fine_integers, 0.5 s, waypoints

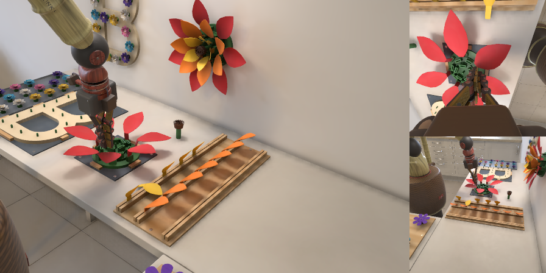R 480 99 77, 13 15 -98, -94 -29 -17, 0. Base. Camera 53 -737 647, 59 62 -51, 74 -66 6
47976,9948,7690,-23784,17391,-273,0,0,0,0

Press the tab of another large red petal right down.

48210,10127,6273,-23845,17320,-266,7,16,10,1
